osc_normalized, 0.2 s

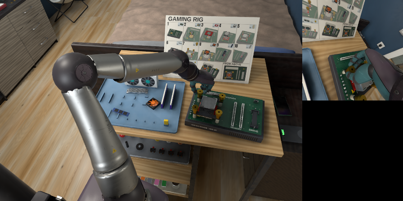R 556 -114 108, 0 0 -100, 68 -73 0, 18, tips 18 30 124, 24 62 125, 4 64 125, -10 43 56, -22 41 51. Base. Camera -109 -193 774, 62 28 -73, 33 -94 -8

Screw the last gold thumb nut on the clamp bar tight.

[0.000, 0.000, 0.000, 0.000, 0.000, 0.000, 0.38, -0.006, -0.042, -0.001, 0.002, 0.035, 0.000, 0.002, 0.038, 0.001, 0.001, -0.008, 0.011, 0.000, -0.007, 0.008, 0.000, 0.000, 0.000]
